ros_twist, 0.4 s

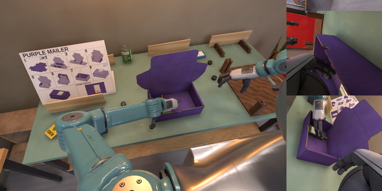R 436 -250 953, 7 -5 -100, 58 82 0, 83, tips 15 -3 125, 21 95 126, 4 96 125. L 471 48 850, 61 0 -79, 1 100 0, 84, tips 15 3 124, 21 -96 125, 4 -96 126. Base. Camera 65 220 1517, 59 -8 -81, -18 -98 -4

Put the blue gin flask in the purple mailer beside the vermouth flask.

right_twist: {linear: {x: 0.000, y: 0.000, z: 0.000}, angular: {x: 0.00, y: 0.00, z: 0.00}}
right_gripper: {position: 0.083}
right_thumb: {thumb_x: 0.000, thumb_y: 0.000, thumb_z: 0.000}
right_index: {index_x: 0.000, index_y: 0.000, index_z: 0.000}
right_middle: {middle_x: 0.000, middle_y: 0.000, middle_z: 0.000}
left_twist: {linear: {x: -0.009, y: 0.060, z: 0.151}, angular: {x: -0.05, y: 0.16, z: 0.17}}
left_gripper: {position: 0.084}
left_thumb: {thumb_x: 0.000, thumb_y: 0.000, thumb_z: 0.000}
left_index: {index_x: 0.000, index_y: 0.000, index_z: 0.000}
left_middle: {middle_x: 0.000, middle_y: 0.000, middle_z: 0.000}
cmd_vel: {linear: {x: 0.000, y: 0.000}, angular: {z: 0.000}}
